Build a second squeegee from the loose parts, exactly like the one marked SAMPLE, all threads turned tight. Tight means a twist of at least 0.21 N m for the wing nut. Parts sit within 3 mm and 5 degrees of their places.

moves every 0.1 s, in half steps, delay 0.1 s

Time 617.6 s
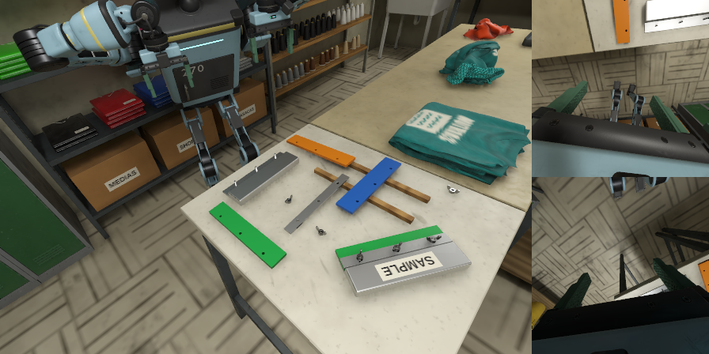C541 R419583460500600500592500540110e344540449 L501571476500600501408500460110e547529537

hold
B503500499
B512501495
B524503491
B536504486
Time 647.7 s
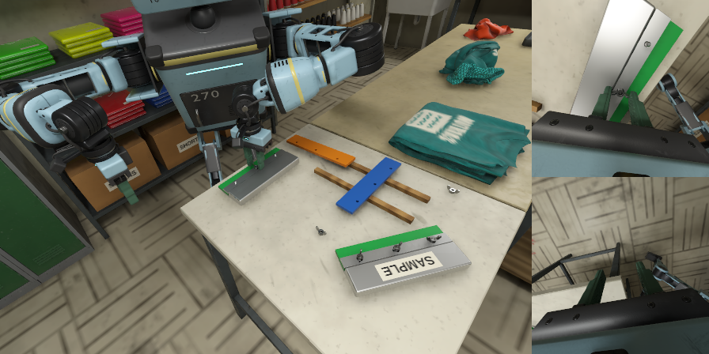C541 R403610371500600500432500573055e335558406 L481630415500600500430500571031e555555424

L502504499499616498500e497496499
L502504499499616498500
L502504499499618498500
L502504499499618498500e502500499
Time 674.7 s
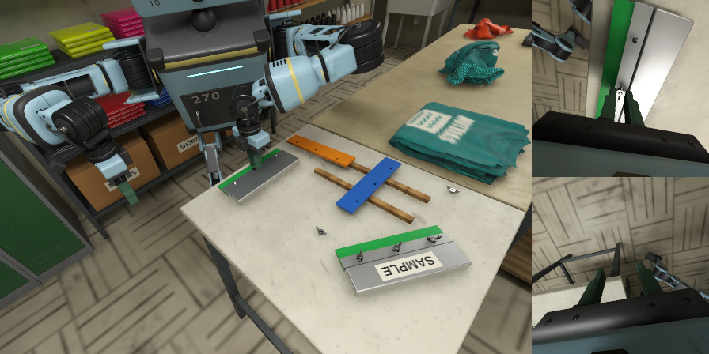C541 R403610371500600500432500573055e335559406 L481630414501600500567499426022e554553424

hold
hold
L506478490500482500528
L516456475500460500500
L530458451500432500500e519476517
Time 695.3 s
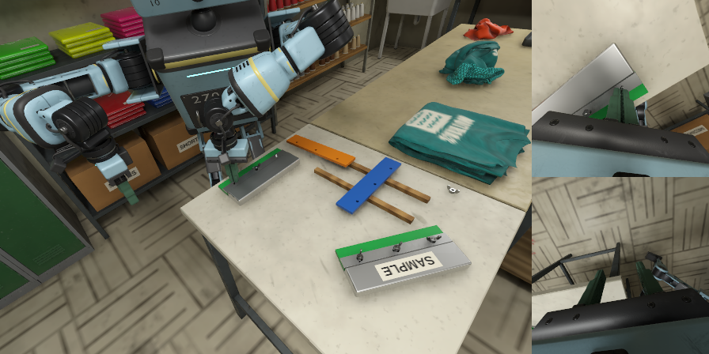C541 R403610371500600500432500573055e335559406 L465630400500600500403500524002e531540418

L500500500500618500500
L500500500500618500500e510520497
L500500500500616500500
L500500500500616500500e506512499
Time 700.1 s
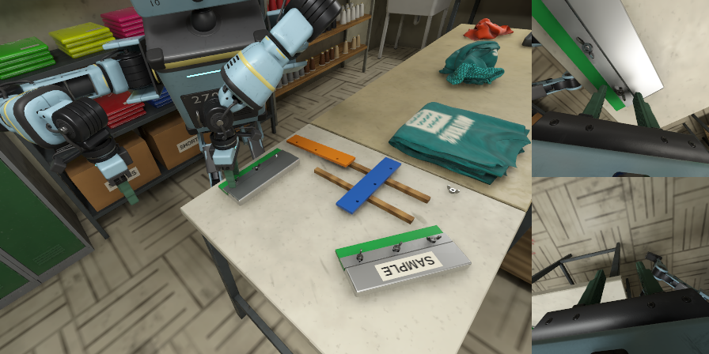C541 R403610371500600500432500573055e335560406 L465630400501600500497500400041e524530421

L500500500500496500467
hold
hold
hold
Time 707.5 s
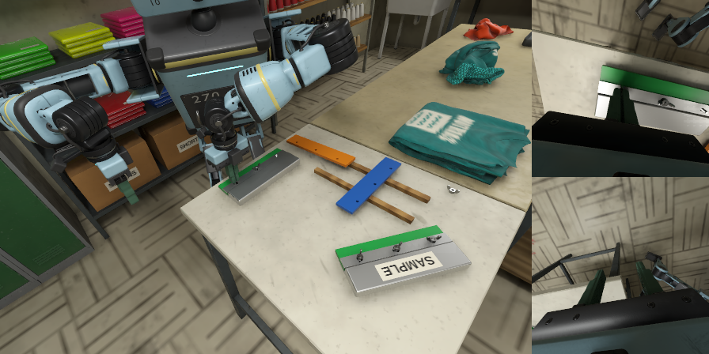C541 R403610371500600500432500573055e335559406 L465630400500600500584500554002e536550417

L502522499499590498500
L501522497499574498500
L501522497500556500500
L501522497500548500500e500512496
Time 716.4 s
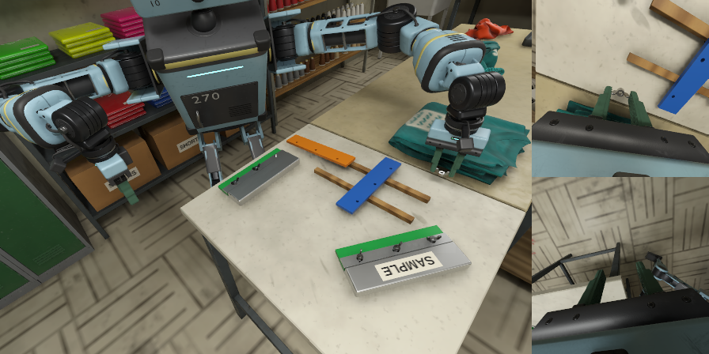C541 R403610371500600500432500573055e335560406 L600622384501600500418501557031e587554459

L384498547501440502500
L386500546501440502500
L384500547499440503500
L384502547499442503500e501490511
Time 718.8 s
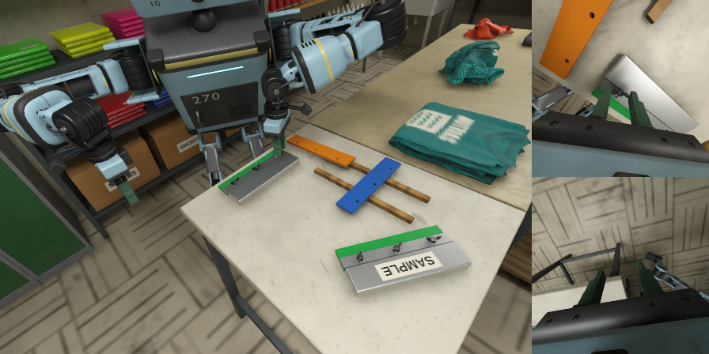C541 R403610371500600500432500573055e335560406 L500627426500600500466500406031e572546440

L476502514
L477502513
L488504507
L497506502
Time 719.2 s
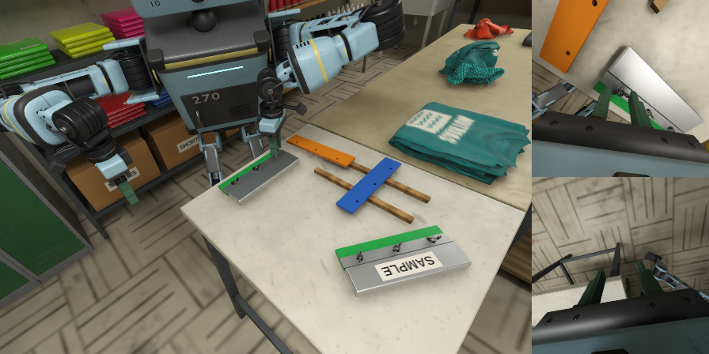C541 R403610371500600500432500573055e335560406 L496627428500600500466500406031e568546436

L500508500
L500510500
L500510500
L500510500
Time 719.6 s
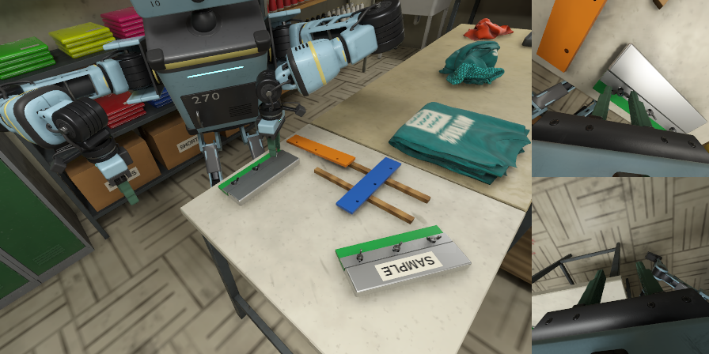C541 R403610371500600500432500573055e335560406 L496629428500600500466500406031e568547436

L500512500
hold
hold
L500504500500548500500e497496499
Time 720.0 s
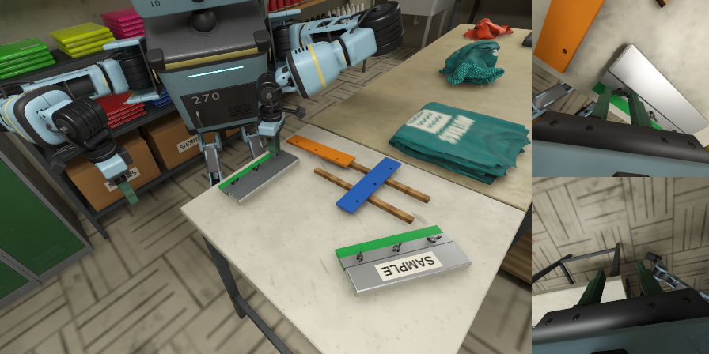C541 R403610371500600500432500573055e335560406 L496630428500600500466500406031e568548435

L500504500500596500500
L500504500500616500500
L500504500500618500500e497496499
L500504500500618500500
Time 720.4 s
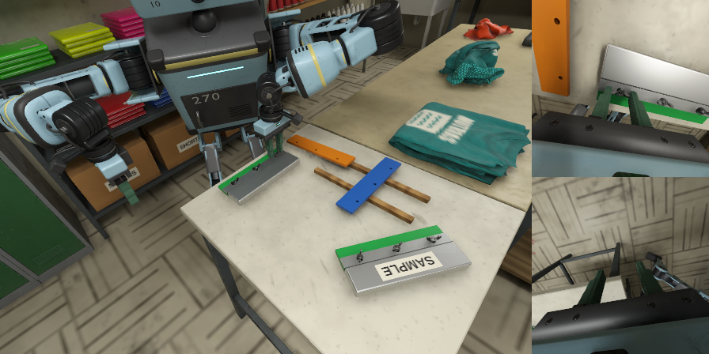C541 R403610371500600500432500573055e335560406 L496630428500600500422500438031e568548436

L502504499499618498500
L502504499500620500500e497498499
L502504499500618500500
L500504500499618498500
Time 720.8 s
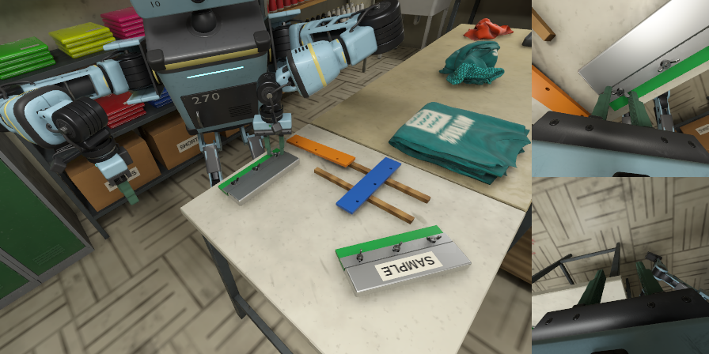C541 R403610371500600500432500573055e335560406 L497630428500600500405500530031e568546436

L499504498499618498500e498498497
L499504498500620500500
L499504498500618500500e497496499
L499502498500616500500
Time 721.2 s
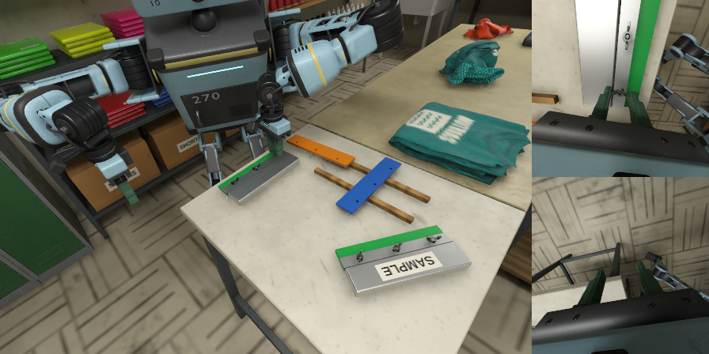C541 R403610371500600500432500573055e335560406 L497630428500600500452500588031e568546436

L499502498499616498500
L499502498498618501500e496494500
L499502498500618500500
L499502498500618500500
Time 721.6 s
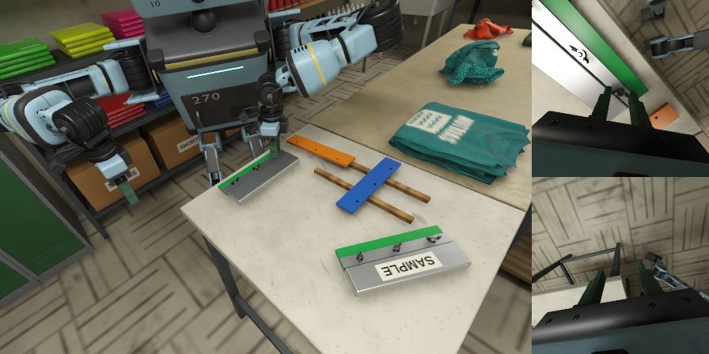C541 R403610371500600500432500573055e335560406 L497630428500600500545500589031e567545436

L499502498498618501500e500500500
L499502498498616501500
L498502501497618499500
L498502501500618500500e496500497
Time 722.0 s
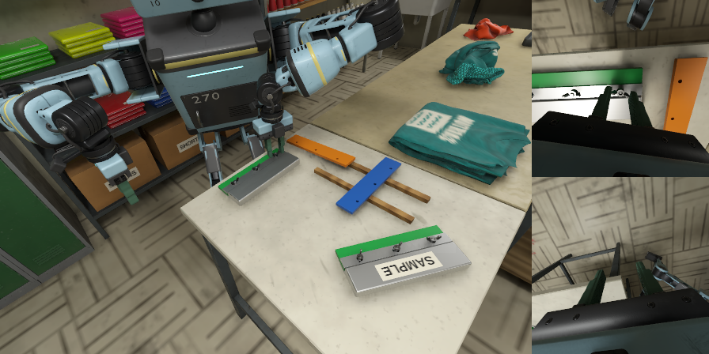C541 R403610371500600500432500573055e335560406 L496630428500600500597500523031e567545436

L498502501500616500500
L500502500500616500500e496494500
L500502500500616500500
L500502500499616498500
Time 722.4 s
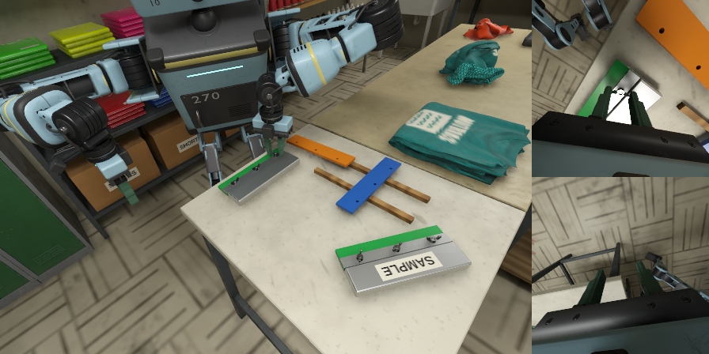C541 R403611371500600500432500573055e335560406 L496630428500600500581500441031e567544436

L500502500499610498516e499496498
L500502500500570500500
hold
hold
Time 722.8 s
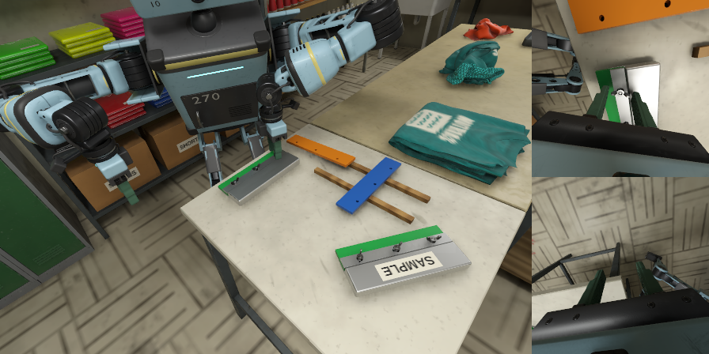C541 R403610371500600500432500573055e335560406 L496630428500600500530500405047e566544435

L500500500500492500500
L501498502500454500500
L503496501500412500500
L502496499500392500500e501496502
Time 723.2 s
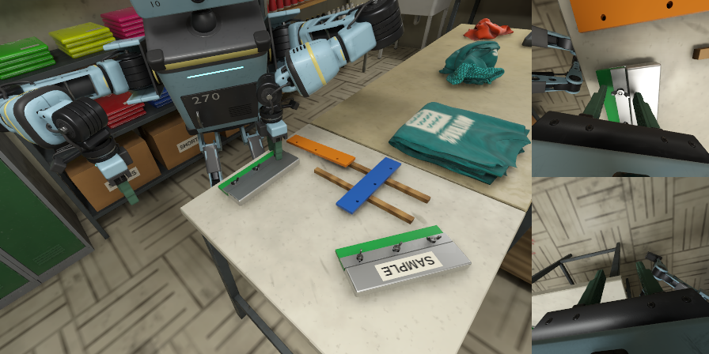C541 R403610371500600500432500573055e335560406 L496630428500600500551500414047e567544436

L500498500500388500500
L498500501500388500500
L500500500500386500500e500498500
L500500500500386500500
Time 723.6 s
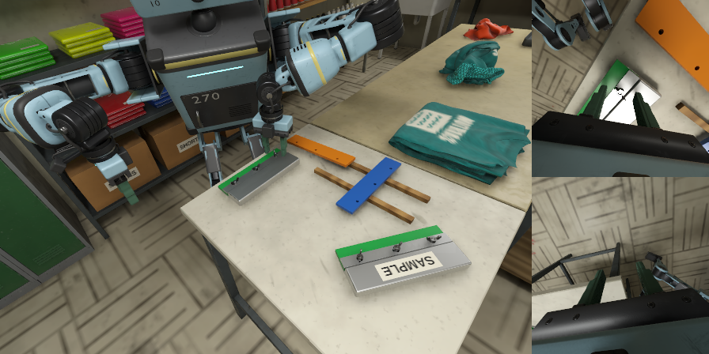C541 R403610371500600500432500573055e335560406 L496630428500600500598500480047e567544436

L500500500500386500500
L500500500501386502500e501502502
L500500500501386502500
L500500500500388500500
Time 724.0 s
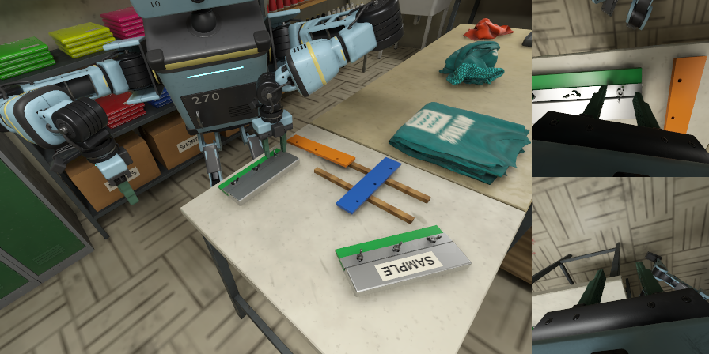C541 R403610371500600500432500573055e335560406 L496630428500600500586500551047e567544436

L500500500500388500500e499502498
L500500500500388500500
L500500500500388500500e497496499
L500502500500388500500
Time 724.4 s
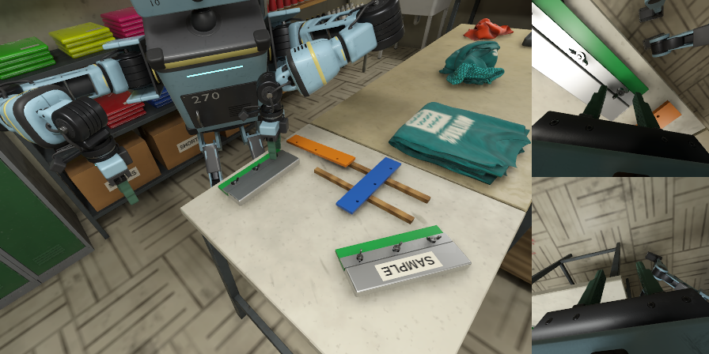C541 R403610371500600500432500573055e335559406 L496630428500600500519500598047e567545436

L500500500500388500500
L500500500501388502500e503502501
L500500500501386502500
L500500500500388500500e500496500
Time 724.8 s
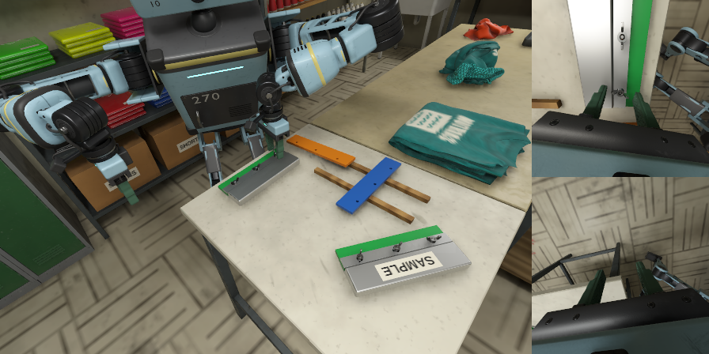C541 R403610371500600500432500573055e335559406 L496630428500600500432500573047e567545436

L500500500500396500460
L500500500500434500460
L500500500500476500460
L500500500500496500470
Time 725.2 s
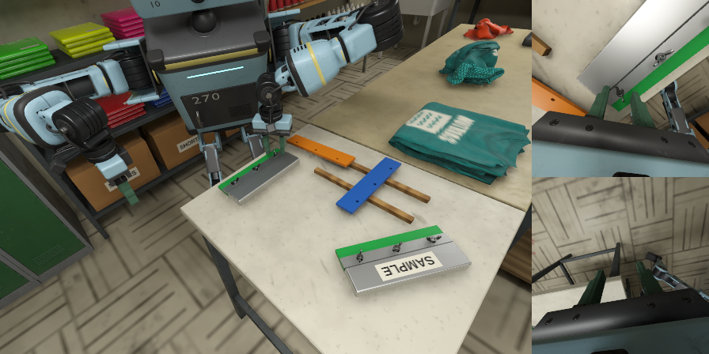C541 R403610371500600500432500573055e335560406 L496630428501600500402501522023e567546436

hold
hold
hold
hold
L500500500500546500500
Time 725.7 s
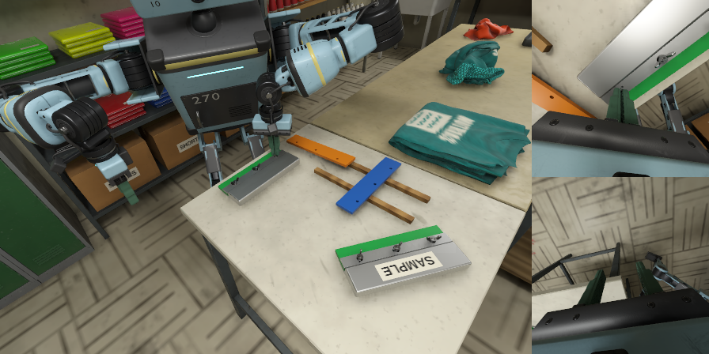C541 R403610371500600500432500573055e335560406 L496630428501600500402501521002e567545436

L500500500500594500500e501494502
L500500500500612500500
L500500500500612500500
L500500500500612500500e497498499
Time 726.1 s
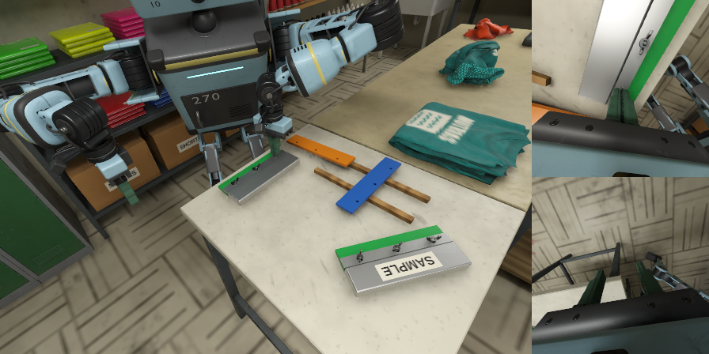C541 R403610371500600500432500573055e335560406 L496630428500600500435500576002e568546436

L500500500499612498500
L500500500499612498500
L500500500500614500500e498494501
L500500500500614500500
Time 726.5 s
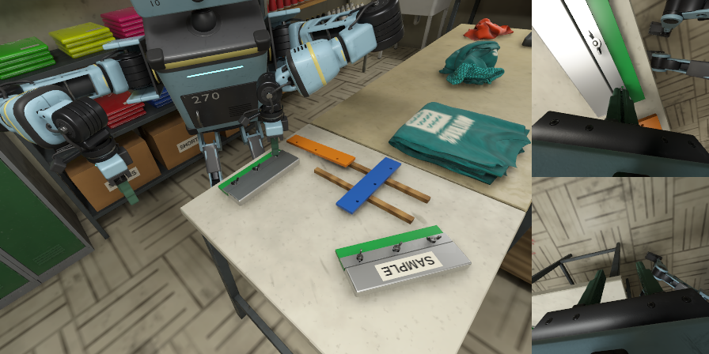C541 R403610371500600500432500573055e335560406 L496630428500600500513500599002e567545436

L500500500499612498500
L500500500499614498500e499498498
L500500500499612498500
L500500500497614499500e498494501
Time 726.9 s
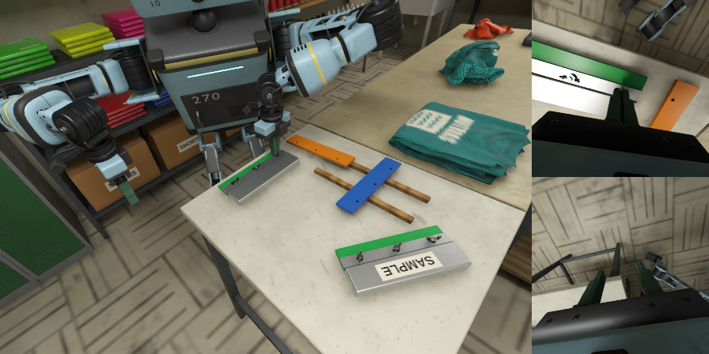C541 R403610371500600500432500573055e335560406 L496630428500600501582500557002e567544436

L500500500498614501500
L500498500500614500500
L500498500499612498500e499500498
L500498500500612500500e498494501
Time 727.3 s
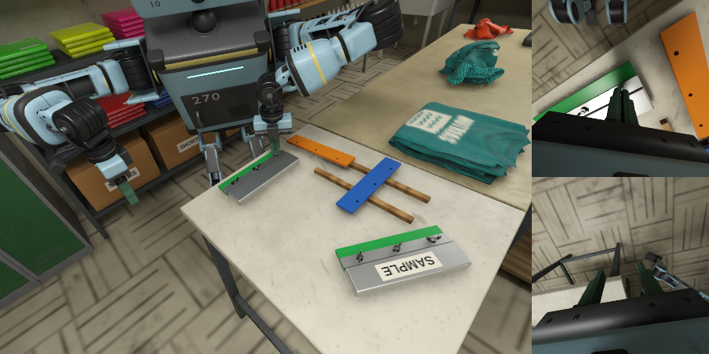C541 R403610371500600500432500573055e335560406 L497630428500600500597500476002e567544436

L499498498500612500500
L499498498500612500500e500498500
L500498500500606500514
L500498500500566500500
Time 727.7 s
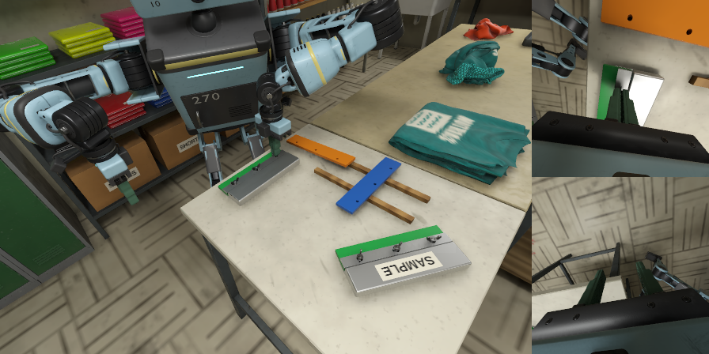C541 R403610371500600500432500573055e335559406 L497630428500600500548500412002e567544436

L498498501500524500500
L500500500
L500502500500492500531
L500502500500450500500e500494500
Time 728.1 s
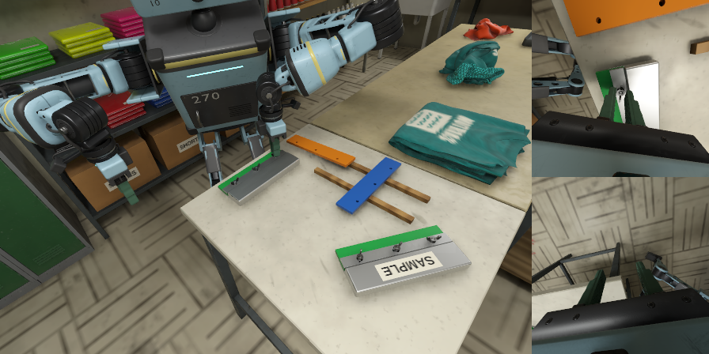C541 R403610371500600500432500573055e335560406 L496630428500600500530500405023e567544435

L500500500500406500500
L500498500500384500500
L500500500500382500500e500498500
L500500500500382500500
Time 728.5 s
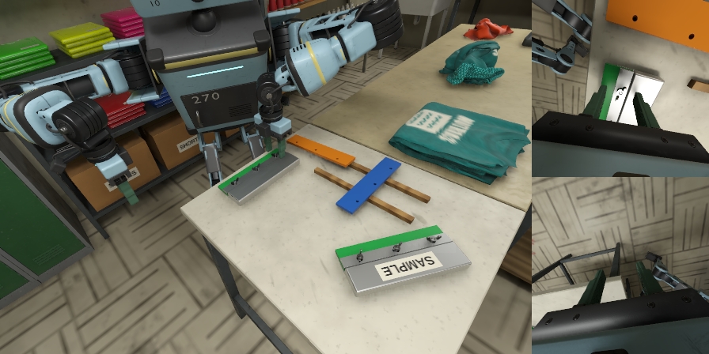C541 R403610371500600500432500573055e335560406 L496630428500600500577500436047e567544436

L500500500500382500500
L500500500498380501500e503502501
L500500500498380501500
L500500500501380502500e501496502
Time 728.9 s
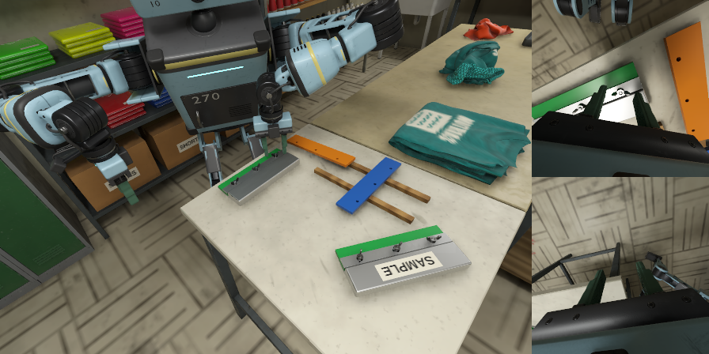C541 R403610371500600500432500573055e335560406 L496630428500600500598500519047e567544436

L500502500501380502500
L500500500500380500500
L501500502500382500500e500500500
L500500500501382502500
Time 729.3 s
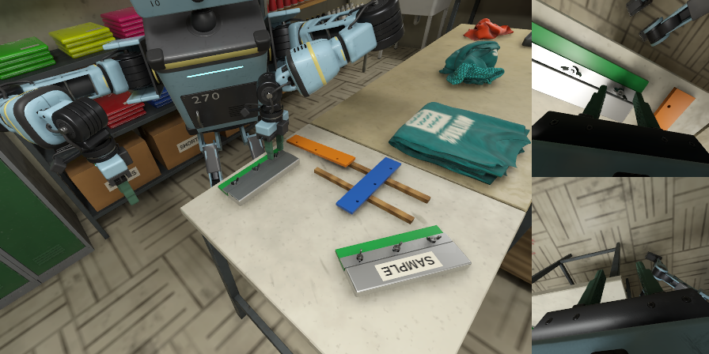C541 R403610371500600500432500573055e335560406 L496630428500600500547500588047e567545436

L500500500501382502500
L500500500501380502500e500502500
L500500500502382499500
L500500500502382499500e496498497
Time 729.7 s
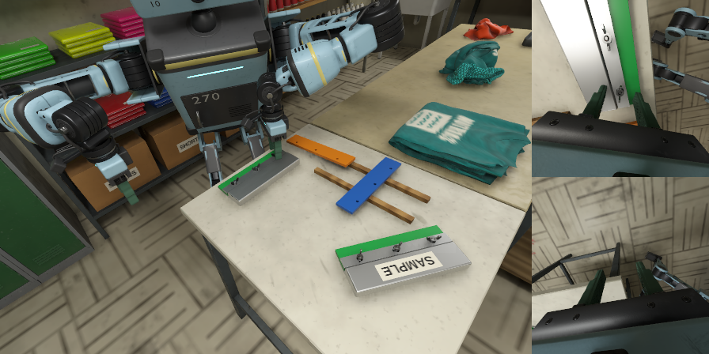C541 R403610371500600500432500573055e335560406 L496630428500600500462500592047e568545436

L500500500500380500500
L500500500498380501500e503502501
L500500500501380502500
L500500500501382502500e501498502
